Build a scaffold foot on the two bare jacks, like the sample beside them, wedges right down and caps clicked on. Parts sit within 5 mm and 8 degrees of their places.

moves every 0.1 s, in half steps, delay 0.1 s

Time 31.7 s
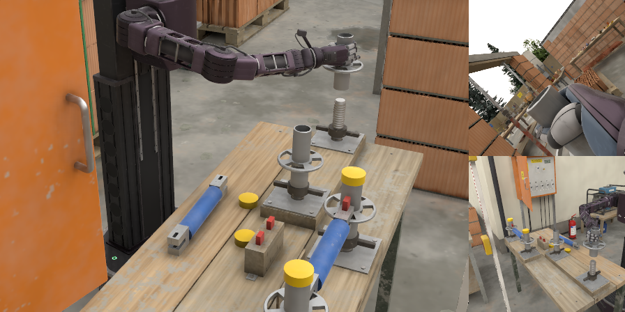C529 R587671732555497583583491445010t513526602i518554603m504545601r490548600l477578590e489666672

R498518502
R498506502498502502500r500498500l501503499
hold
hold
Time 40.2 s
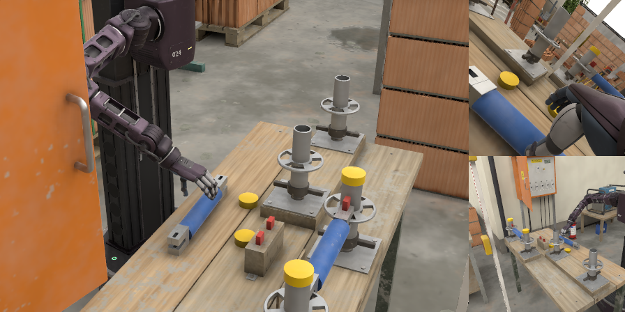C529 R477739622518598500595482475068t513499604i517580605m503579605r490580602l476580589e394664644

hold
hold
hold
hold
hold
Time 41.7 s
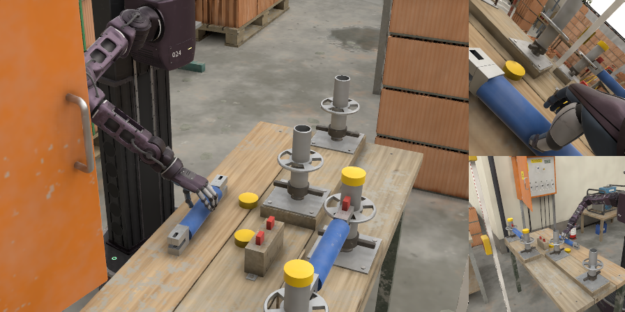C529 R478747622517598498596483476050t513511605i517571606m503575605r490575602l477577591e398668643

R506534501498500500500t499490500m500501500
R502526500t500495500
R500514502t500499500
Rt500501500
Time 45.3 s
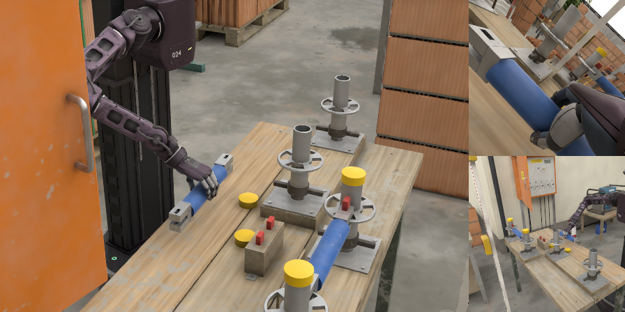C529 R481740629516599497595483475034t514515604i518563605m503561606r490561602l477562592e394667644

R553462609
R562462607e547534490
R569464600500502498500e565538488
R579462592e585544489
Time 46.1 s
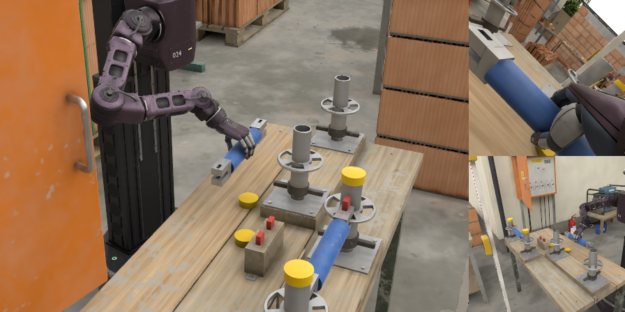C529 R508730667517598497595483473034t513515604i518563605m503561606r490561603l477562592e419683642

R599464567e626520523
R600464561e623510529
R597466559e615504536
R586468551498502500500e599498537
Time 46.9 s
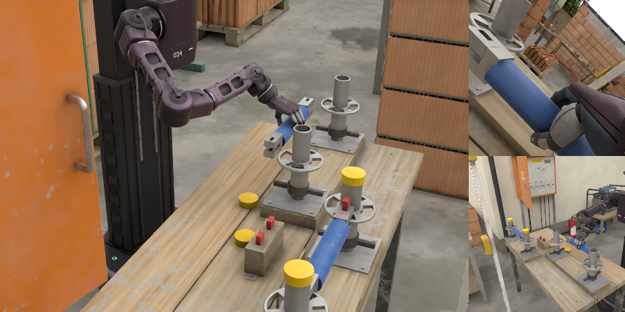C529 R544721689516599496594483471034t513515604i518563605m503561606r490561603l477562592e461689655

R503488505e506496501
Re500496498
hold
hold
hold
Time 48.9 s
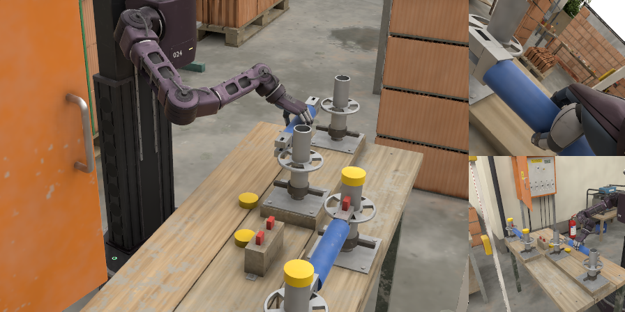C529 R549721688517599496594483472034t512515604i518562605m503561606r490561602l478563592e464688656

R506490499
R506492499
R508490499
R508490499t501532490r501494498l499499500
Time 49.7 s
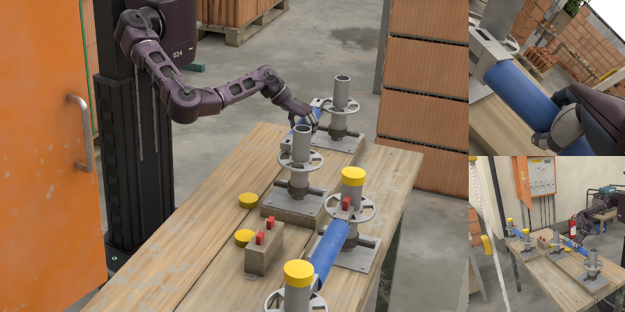C529 R552722687517599496594483472034t512515604i518562605m503561606r490561602l477563592e466688657

R504488501498502500500
R513486496498504498500
R526486491e517488505
R535488486500502500500e523486508
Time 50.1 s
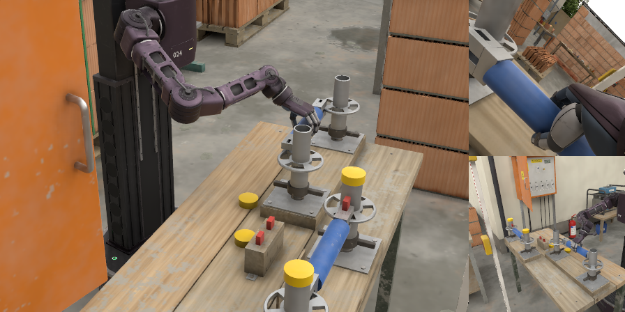C529 R554722686518598496594482470034t512515604i518562605m503561606r490561602l477563592e466688658

R539490485e528486513
R539488485e524486513
R533488488e521486510
R522488490t502532490r500495499l501498500e515488507
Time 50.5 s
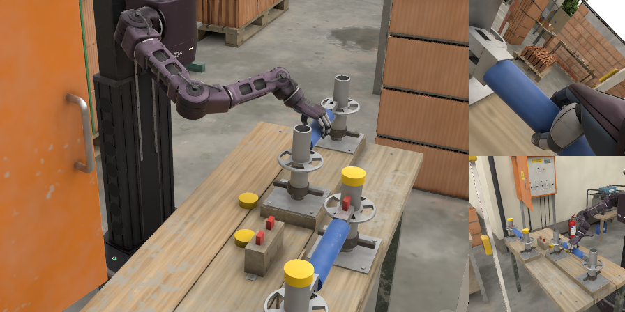C529 R562722682517598496594483470034t512515604i518562605m503561606r490561602l477563592e471686660

R511492496e509494506
R504494499e506498503
Re502498500
hold
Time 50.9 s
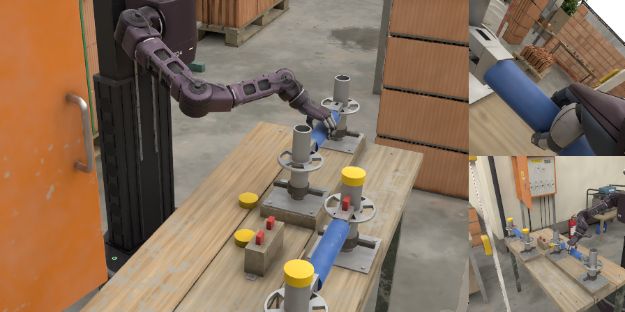C529 R565722681517598496594482470034t512515604i518562605m503561606r490561602l478563592e473685662

hold
R499502504t501517497i500491498m500495498r500497499l500499500
Rt500499500i500500501m500499500r500500501l500501500
R497500504500500500500t500498500i500502500m500502500r500502500l500502500
Rt500496500i500504500m500504500r500504500l500503500
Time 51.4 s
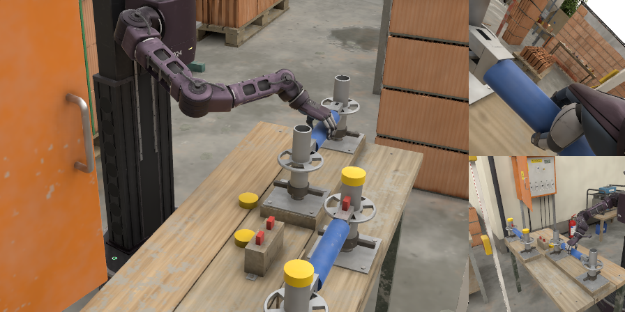C529 R565722681518598496594482470036t512514604i518563606m503561606r489561602l478563592e473685662

Rt500491499i500510499m500512499r500508500l500509500
Rt500480499i500521499m500523499r500521500l499518496
Rt500482500i500518500r500519500l499517496
Rt500489500r500514499
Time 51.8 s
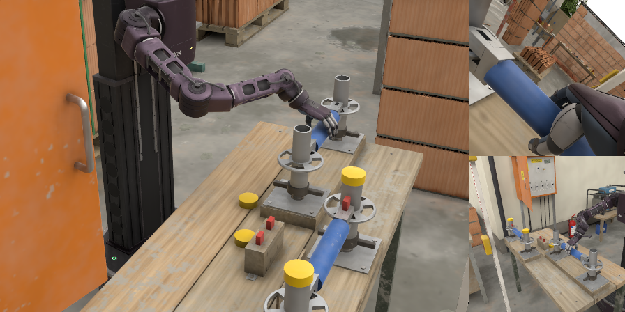C529 R565722681518598496594482470059t512503604i518575606m503574606r489572603l477574591e473685662

Rt500498500
Rl500502499
R500494502
R500484502
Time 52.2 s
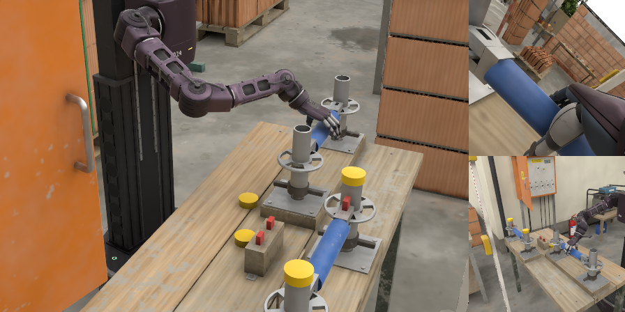C529 R565722681518598496594482470080t512493604i518586605m503586605r489586602l476585588e473685662

R500466502
R500452502e506470489
R500448502
R500458502
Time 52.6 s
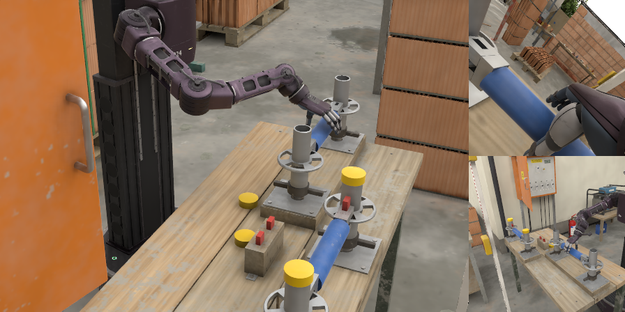C529 R565717681518598496594482470080t512493604i518586605m503586605r489586602l476585587e474682661

R499472504
hold
hold
hold
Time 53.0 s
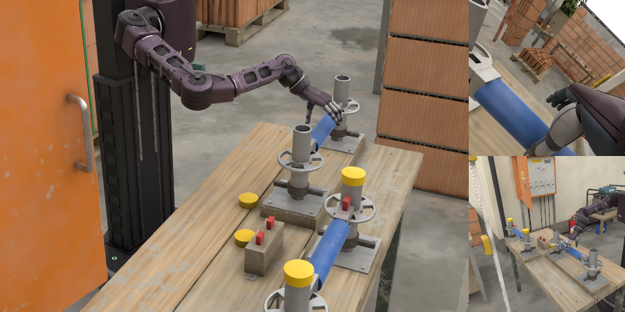C529 R565711681518598496594482470080t512493604i518586605m503586605r489586602l476585587e475679660

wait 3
Rt500499500i501501500r500494500l500498501
Rt500498499i501502499m501502500r500470495l501486504
Rt500497499i502503499m502503500r501453477l505459498
Rm502503500r502458457l506450476
Rr501478463l503466461
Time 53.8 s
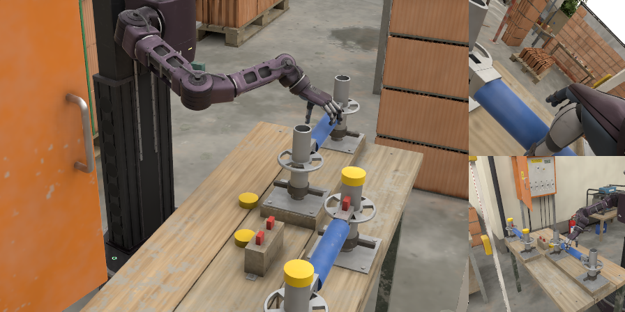C529 R565711681518598496594482470081t512492604i519586605m504588605r490555596l478567591e475679660

Rl501488469
Rl500501486
Rr500500498l501500497
Rr500501497l501500497
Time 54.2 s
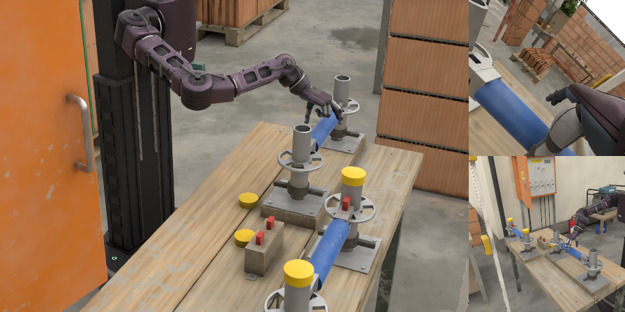C529 R565711681518598496594482470081t512490603i520588605m505589605r491533559l482533553e475679660

Rr500501497l500500498
R500496502t500509501i500495500m500493500l500500498
R500482502t500516501i500488500m500487500l500500499
R500464502498502502500t500515501m500487500
R496436497495502505500t500512500i500494499m500487500
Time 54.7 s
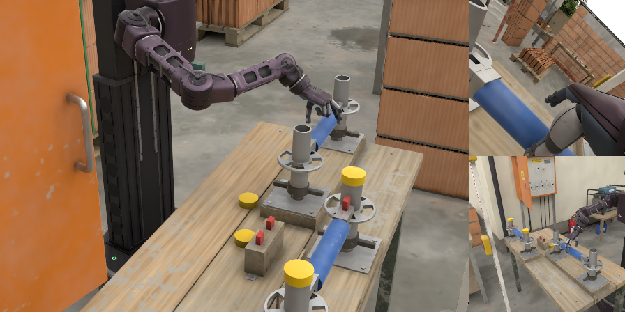C529 R565710681518598496594482470071t512498604i520581607m505582605r491534556l482533551e475679660

R493412493493502507500t500513500i500491499m500488500e511422486
R486398475490502508500t500506500i500488500m500488500e504386476
R478398455488504510500t500505500i500489500m500495500e489374472
R468414433488504510500t500503500i500495500m500496500
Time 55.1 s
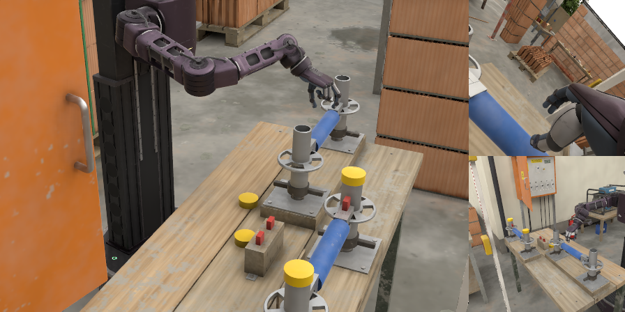C529 R564695678514599491594484469041t512513605i520568605m505566605r491534556l482533550e476665657

R458430417488504510500t501504500i500499500e455398469
R454454406488504510500t501514497i500495499m500493498r500500498l500500498e445422467
R452466399488504508500t500505499i500497499m500498499r500500499l500500499e445450469
R450484397490504508500t500497500i500501500m500501500r500500501l501500500
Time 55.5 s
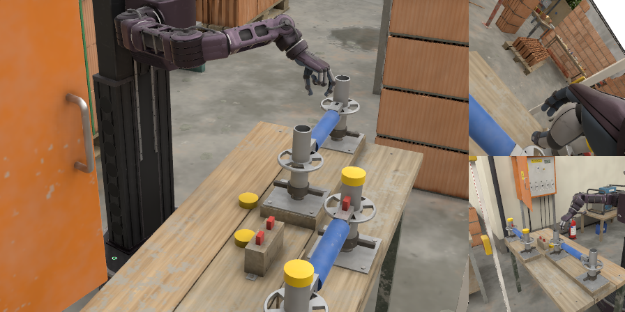C529 R557680662507598482594487468030t513519604i520562605m505561605r491534555l482533550e469645651

R450492395490504508500i500503501m500503502r500500501l500500501
R449498393490502508500t500495501m500502501
R448500395491502506500
R450500395491504506500
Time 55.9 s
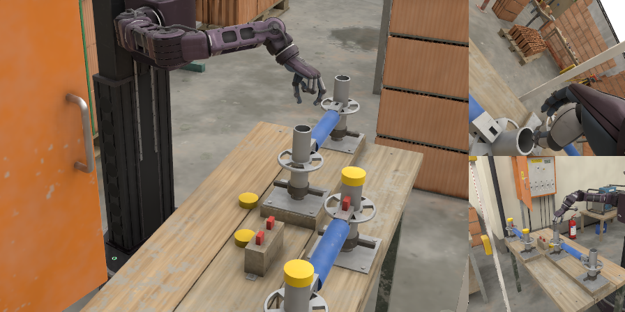C529 R547678640501597476594490467033t513517604i520563606m505562605r492534555l482533550e458644645

R450500395490504508500e462502485
R452500398490502508500e466502488
R450504397491502506500e470508488
R450514397489504506500
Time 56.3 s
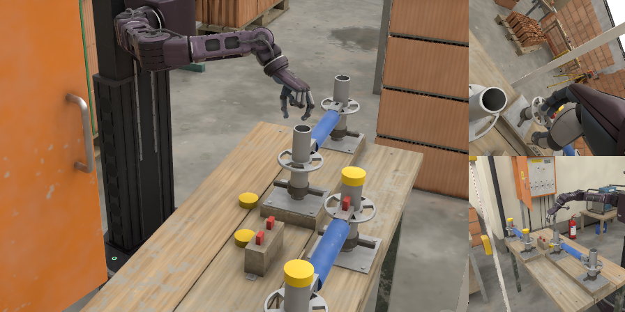C529 R538679621497596471594493465034t513516604i520563606m505563605r492534555l482533550e450645641

R450526397488504508500
R456546408488504510500
R460566419486504510500
R472588442486504510500
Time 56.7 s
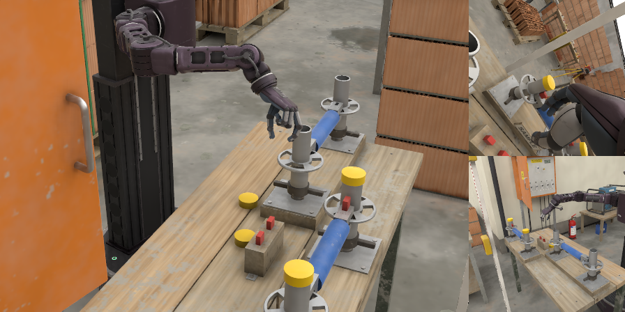C529 R527684597490593464593496464034t513516604i520563606m505563605r492534555l482533550e446649640

R481604462488504510500
R493614484488504508500e513546505
R498618498489502506500
R501612504491502506500
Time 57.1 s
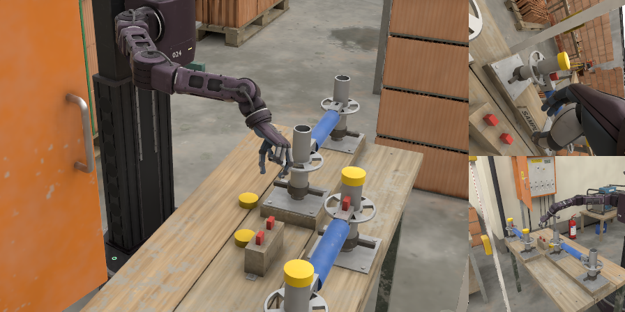C529 R523704588483588457592499461034t513516604i520563606m505563605r492534555l482533550e447658640

R501604504493502507500
R501578504
R499552504496502501500
R499524504
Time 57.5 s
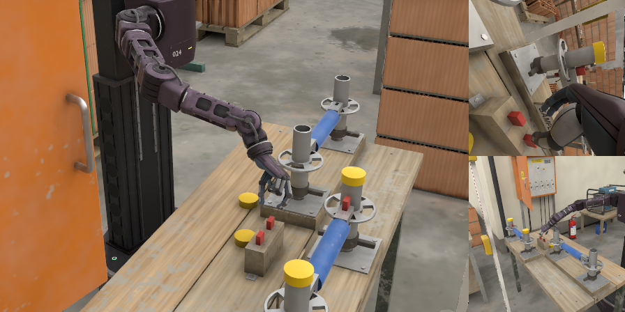C529 R523724587479585452592500460034t513516604i520563606m505563605r492534555l482533550e451668642

hold
R500498502
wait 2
R500506502500498500500t500505500i500494500m500495500
R500516502
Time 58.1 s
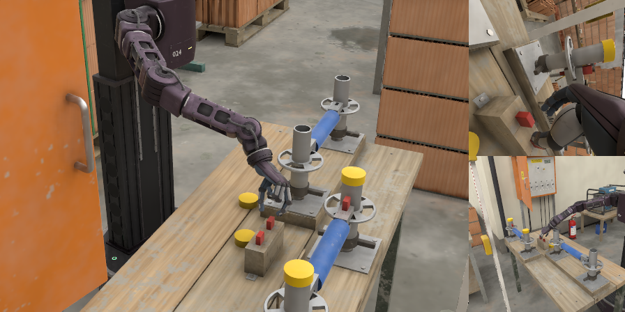C529 R523728588479585452591500459034t513516604i520563606m505563605r492534555l482533550e452670643

R502530502
R502534502t500508498i500496499m500497499r500500499l501500499
R502534502t500501500i500499500m501500500r500501500l501500500
R500524502m500500501r500500501
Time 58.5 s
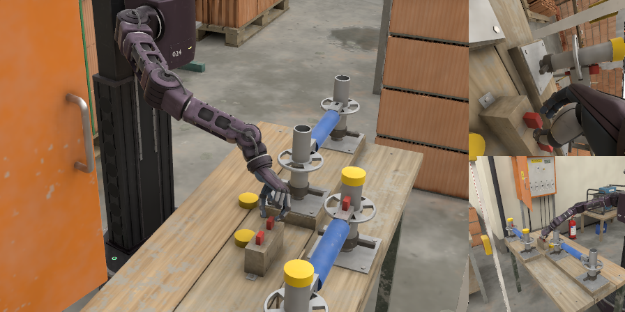C529 R523733588479585452592500460022t513522604i520557605m505557605r492534555l482533550e454673645

R499514504i500501500m500500501r500500501
hold
R500498502
hold
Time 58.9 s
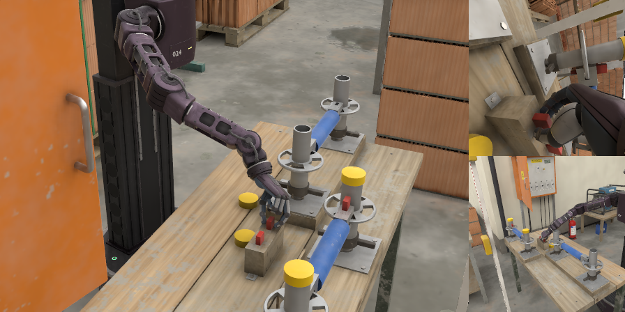C529 R523737587479585452592500460022t513522604i520557605m505557606r492534556l482533550e455675646

hold
Rt500505500i500496500m500494500
hold
Rt500505500i500495500m500494500
Rt500504500i500495500m500494499
Rt500504500i500495500m500494500
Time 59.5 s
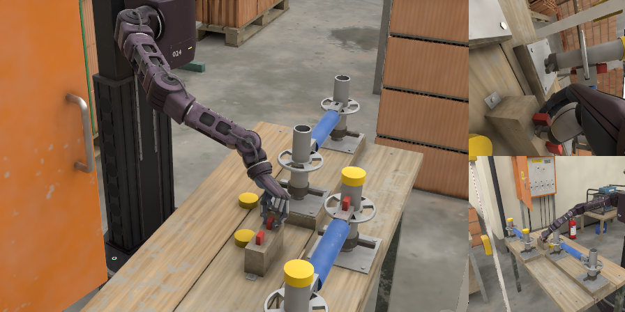C529 R523737587479585452592500460013t513526604i520553605m505551606r492534556l482533550e455675646

Rt500499500i500495500m500499499
Rt500503499i500499500m500498499
Rt501509498i500498499m500497498r500500498l500500499
Rt501514496i499497498m500494498l500500498
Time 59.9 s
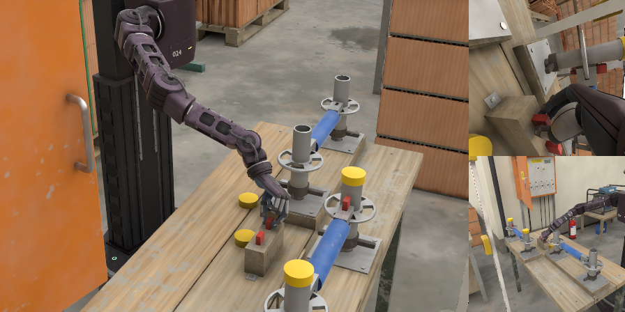C529 R523736587479585452592500460011t513526605i520549606m505549606r492534556l482533550e455675646

Rt501514496i499495498r500500497
Ri499494498m499493497l501500498
Rr500500498l501500498
Rr500500498
Rr500500498l500500498
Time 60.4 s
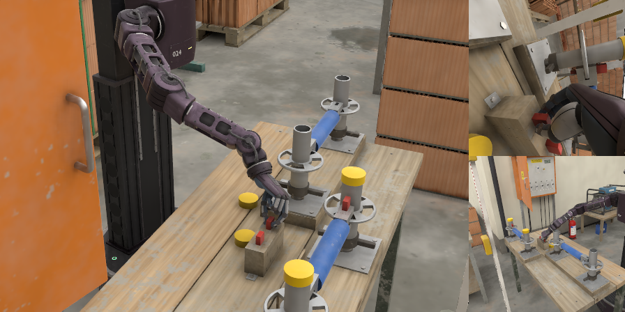C529 R523737587479585452592500460008t513528605i520549605m505549606r492534552l483533547e455675646

hold
R500496502r500500498l500500498
R500484502
R500466502r500500498l500501498
R499438504e485462481
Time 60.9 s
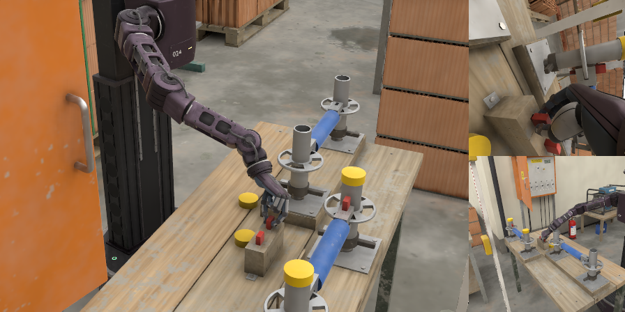C529 R523735587479585452592500460009t513528605i520549605m505549606r492533550l482533545e455674645

R499414504
R499396504500500502500r500501499l500501499
R503392505
R521398516
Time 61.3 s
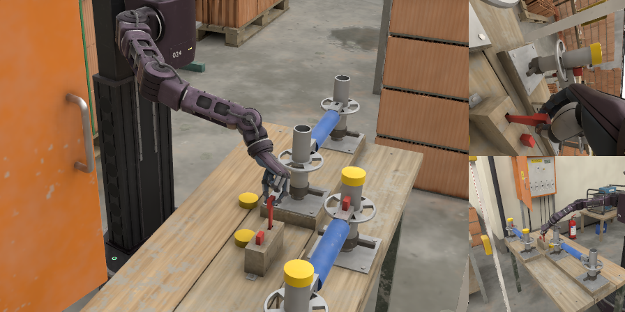C529 R523718588479585451592500460008t513528605i520549605m505549606r492534548l482534543e451666642

R539408530
R559416544r499501499l500501500
R568422549
R571424554498500500500e562460528
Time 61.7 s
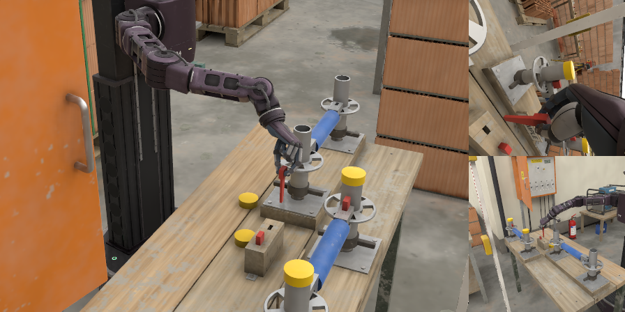C529 R532701593479585452592500460008t513528605i520549605m505549606r492535547l482535543e454657642

R568424559e555460531
R557424567e550458528
R547426576
R538428582500500502500
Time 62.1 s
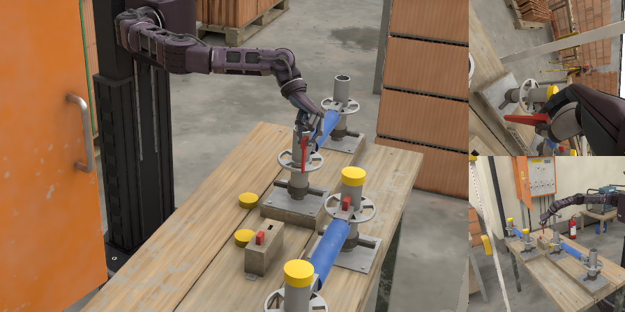C529 R544686605479585451592500460008t513528605i520549605m505549606r491535547l482535543e465650648

R528428589
R519430593e514440523
R510434598498500500500e506426523
R503440602e505416529
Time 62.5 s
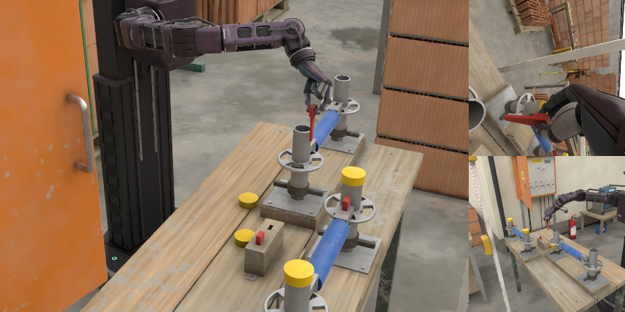C529 R550672622478584451592500460008t513528605i520549605m505549606r491535547l482535543e470641653

R501450604e506420536
R501474594e507432538
R502502580e510450534
R502542553500500502500e513470529
